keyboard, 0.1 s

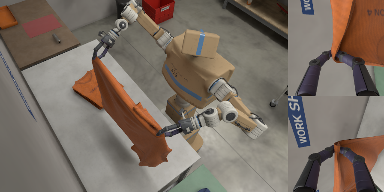R -250 939 926, -62 51 -60, 38 86 34, 0, tips 0 -5 148, 0 7 145. L 100 938 456, -92 34 -19, 33 94 11, 0, tips 0 3 145, 0 -7 148. Base. Camera 1558, 2 82 58, 100 -3 0

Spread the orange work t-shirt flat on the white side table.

R> w1
